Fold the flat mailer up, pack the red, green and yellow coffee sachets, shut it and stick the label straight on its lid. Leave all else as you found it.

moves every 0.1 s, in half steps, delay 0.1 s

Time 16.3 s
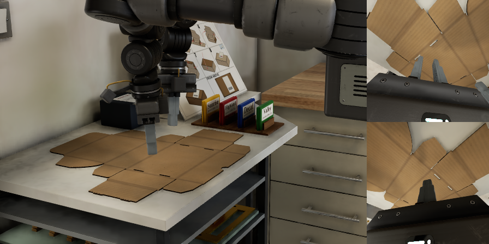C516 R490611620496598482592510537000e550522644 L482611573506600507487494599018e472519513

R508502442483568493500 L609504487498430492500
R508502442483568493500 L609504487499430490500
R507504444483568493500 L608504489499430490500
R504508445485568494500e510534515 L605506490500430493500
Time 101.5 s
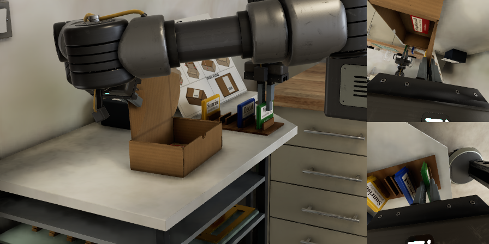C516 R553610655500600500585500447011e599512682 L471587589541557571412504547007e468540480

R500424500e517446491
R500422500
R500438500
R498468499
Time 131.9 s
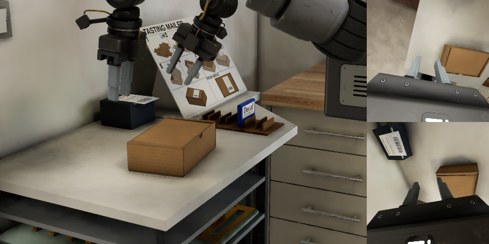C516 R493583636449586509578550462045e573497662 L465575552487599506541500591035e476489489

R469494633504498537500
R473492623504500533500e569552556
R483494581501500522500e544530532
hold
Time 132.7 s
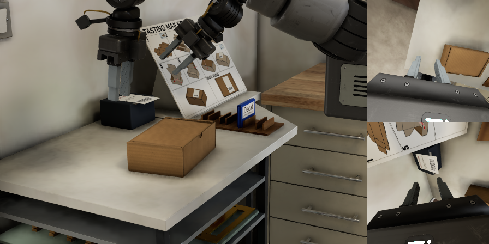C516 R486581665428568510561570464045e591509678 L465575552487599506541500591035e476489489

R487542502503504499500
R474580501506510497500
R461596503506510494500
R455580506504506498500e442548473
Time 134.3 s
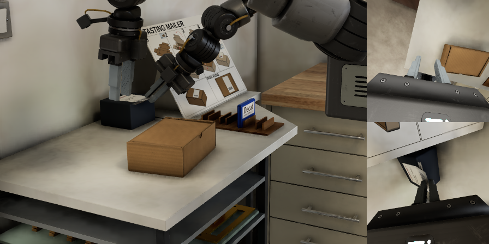C516 R472604668430569518560571464006e573525670 L466574552487599506541500591035e476489489

hold
hold
R499510502
R499500502499498497500
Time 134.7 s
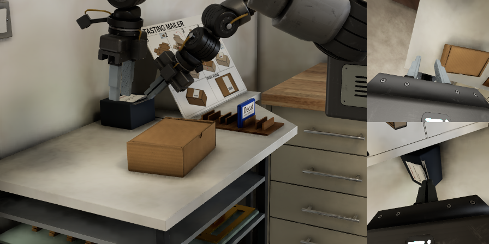C516 R471602668429568519559572464003e573525670 L466575552487599506541500591035e476489489

R500486500505498507500
R504472498511498520500
R507456495517498531500e527498521
R508446493521498535500e531508523
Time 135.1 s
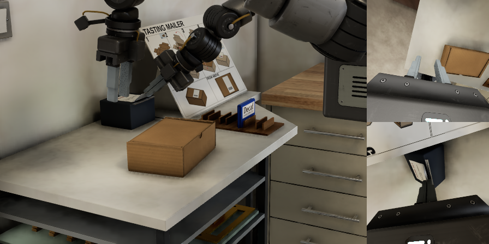C516 R471600668424562521554577467000e576525672 L465575552488599506541500591035e476490489

R507446495524500539500e536530526
R505450496523500541500e536550526
R505452499523500541500e528554519
R507452500522500538500e520548509
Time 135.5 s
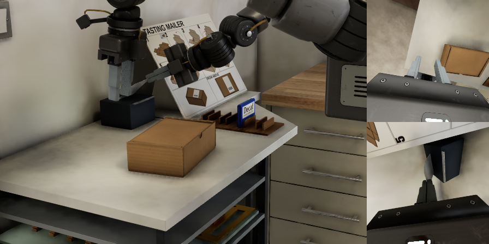C516 R472589667411537528532593481000e583529676 L465575552487599506541500591035e477490489

R509466501515500525500e510536506
Re503518502
hold
hold
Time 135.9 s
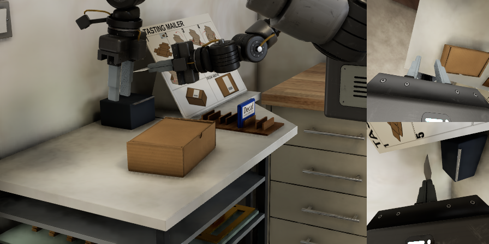C516 R474582667407518531516598491000e586536678 L465575552487599506541500591035e477489489

hold
R513468470
R529442438501500503500
R547444411501496503500
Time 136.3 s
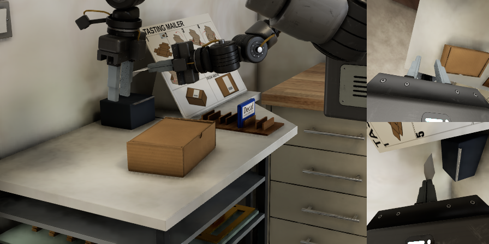C516 R474581665407518531516598491000e586535678 L465575552488599506541500591035e476489489

R560474401502494504500e502520501
R567500396502492504500e497564494
R569522397501490505500e497620482
R569530401501488505500e495656465
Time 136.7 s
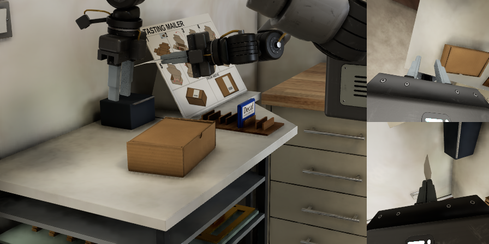C516 R485574646405515528514599493000e587537678 L465575552487599506541500591035e476489489

R571530402502490508500e508686447
R572528400502490508500e524700423
R566530402503492506500e541698406
R546534409503496506500e545674394
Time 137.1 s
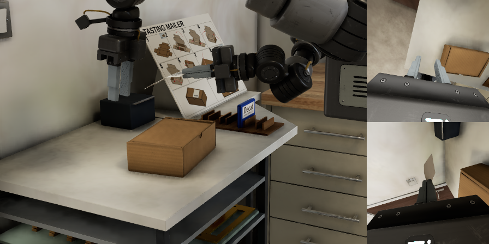C516 R497579628403513521512599494000e588571669 L465575552488599506541500591035e477489489

R526540411503496506500e545648387 L503504506
R503544419e534614393 L511518541
R486546425e525588401 L522534578500498500500
R477548440e524566415 L529542602
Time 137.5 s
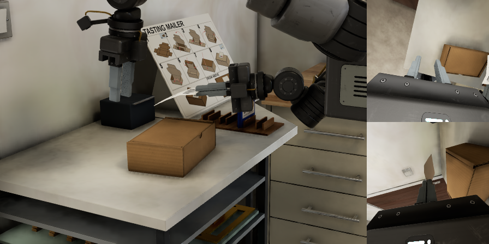C516 R505587607402509517509600497000e596600648 L466576555488599506541500591035e476490492

R479550456e528552431 L531546606500496500500
R488550472e535536456 L531544606
R499546486e530520480 L531542601
R506542494 L530542600502498501500
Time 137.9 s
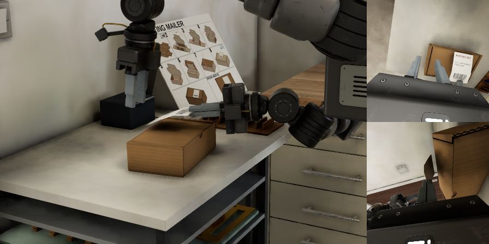C516 R501597598402509517508600497000e601611634 L472585575488599505539500592035e479496514

R508536498 L530544600502496501500
R504524500 L528546595
L527548585500498500500
L520552565
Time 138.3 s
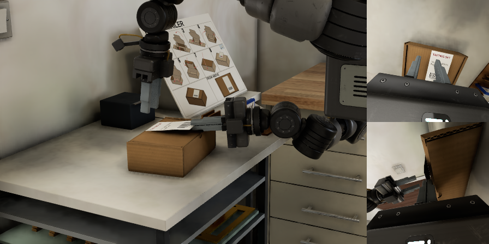C516 R502604597402508517508600497000e605613633 L478594595488599505538500593035e485504534

L514550543
L507532520
L503512506
hold
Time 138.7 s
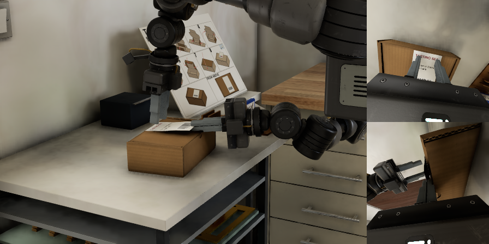C516 R502604597402508517508600497000e605613633 L482603605488599505537500593035e491512545

hold
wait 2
L498498499
hold
hold
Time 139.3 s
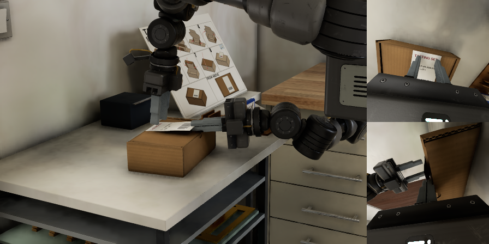C516 R502604597402509517508600497000e605613634 L482603605488599505537500593035e491512545

hold
L498502499
L498506499
L500510500
L500512500
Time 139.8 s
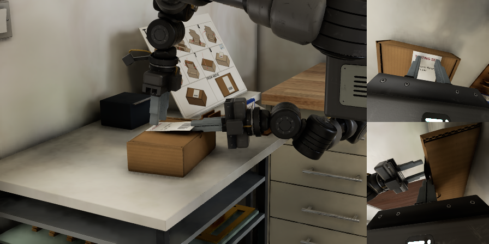C516 R502604597402509517508600497000e605613634 L481604605488599505537500593035e491512545

L500512500
L500510500
L500510500
L500510500
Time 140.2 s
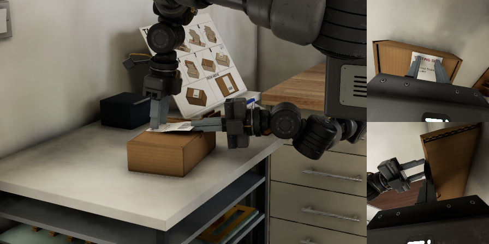C516 R502604597402509517508600497000e605613634 L482606605488599505537500593035e490514545

R500500500 L500500500
hold
hold
hold
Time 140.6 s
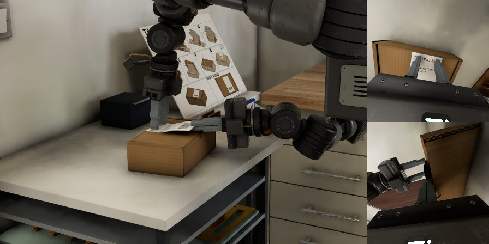C516 R502604597402509517508600497000e605613634 L482606605488599505537500593035e491514545

hold
hold
R500494500500500500514
R500490500 L499502497501500503500
R500490500
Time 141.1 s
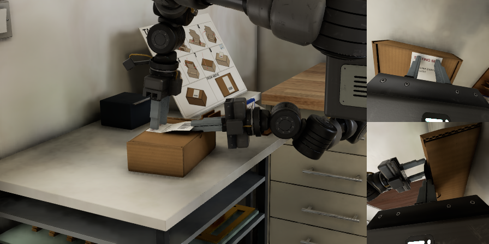C516 R502604597402509517508600497000e605613634 L482606605488599505537500593035e491514545

R504498498 L501502498
R521500491
R541500489
R552488507
